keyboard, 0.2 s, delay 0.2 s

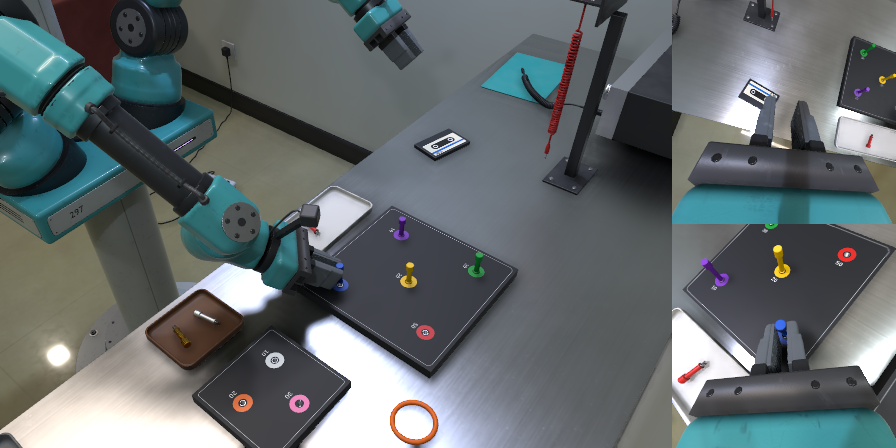R -23 647 618, 83 55 8, 10 0 -100, 11. L 124 487 1014, 64 66 -40, -53 -1 -85, 23. Camera 1543, -1 66 75, 100 2 0

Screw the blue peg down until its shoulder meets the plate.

R> z14
